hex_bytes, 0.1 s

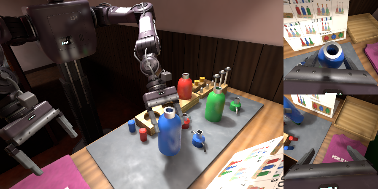R -251 330 283, 42 89 -16, -36 0 -93, 110. L 60 382 405, 22 74 -64, -95 1 -32, 79. Base. Camera 585, -4 53 85, 100 8 0

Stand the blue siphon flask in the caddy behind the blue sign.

80080080080080080000077877C71F8008008005C2800800800
